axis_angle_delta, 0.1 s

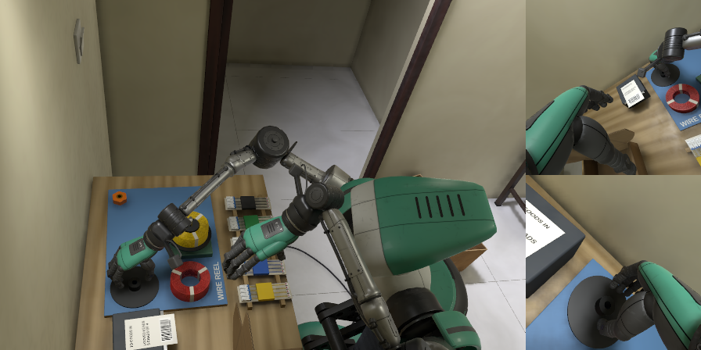R 710 -186 50, -1 0 -100, 100 6 -1, 53, tips 15 13 124, 21 80 125, 4 80 125, -12 81 122, -27 83 109. L 472 -13 318, 0 0 -100, -100 0 0, 96, tips 15 12 123, 21 -106 124, 4 -106 125, -13 -107 122, -28 -104 102. Base. Camera 741 538 1154, -29 -66 -69, -95 27 15

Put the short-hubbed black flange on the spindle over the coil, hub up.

right position: 0.0 0.0 -1.4; gripper: 3.4; thumb: 0.0 1.1 0.0; index: 0.0 -1.0 0.0; middle: 0.0 -1.0 0.0; ring: 0.0 -1.0 0.0; little: 0.0 -1.1 0.0
left position: 0.0 0.0 0.0
